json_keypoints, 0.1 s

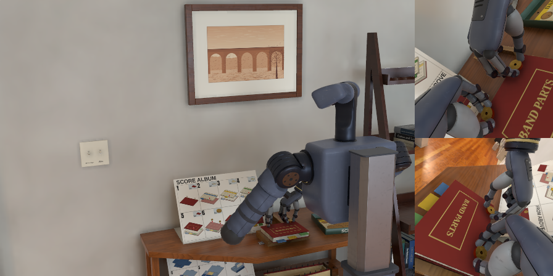R 497 -9 69, 0 -1 -100, 8 100 -1, 17, tips 14 29 124, 24 61 126, 6 62 125, -10 40 64, -21 40 57. L 493 101 70, 0 1 -100, -89 45 1, 17, tips 16 -31 124, 24 -63 125, 6 -63 125, -10 -40 60, -21 -39 55. Base. Camera -1315 902 886, 94 -27 -20, -28 -96 -3
{"right": {"points": [497.3, -8.4, 188.6, 495.2, -28.1, 68.8, 498.3, 9.2, 68.4], "thumb": [14.2, 29.0, 124.2], "index": [24.0, 60.7, 125.7], "middle": [6.1, 62.1, 124.9], "ring": [-9.7, 40.4, 63.6], "little": [-21.1, 39.5, 56.9]}, "left": {"points": [493.3, 99.4, 189.6, 476.4, 109.0, 69.7, 509.8, 92.1, 69.5], "thumb": [15.9, -30.7, 123.8], "index": [24.1, -63.2, 125.3], "middle": [5.6, -62.9, 124.8], "ring": [-9.7, -40.2, 60.5], "little": [-21.1, -39.4, 55.0]}, "base": [0.0, 0.0, 0.000]}

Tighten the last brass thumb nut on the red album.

{"right": {"points": [496.7, -8.9, 188.3, 491.6, -19.4, 68.4, 501.7, 0.4, 68.3], "thumb": [15.7, 39.1, 121.6], "index": [22.9, 53.7, 123.6], "middle": [5.6, 55.8, 122.7], "ring": [-9.7, 40.4, 60.5], "little": [-20.1, 39.5, 55.4]}, "left": {"points": [493.3, 99.9, 190.0, 485.6, 108.8, 70.0, 500.3, 91.8, 69.9], "thumb": [15.5, -39.7, 121.2], "index": [23.0, -56.4, 123.6], "middle": [5.6, -58.8, 123.3], "ring": [-9.7, -40.8, 57.9], "little": [-21.0, -39.9, 53.7]}, "base": [-0.1, 0.0, 0.000]}
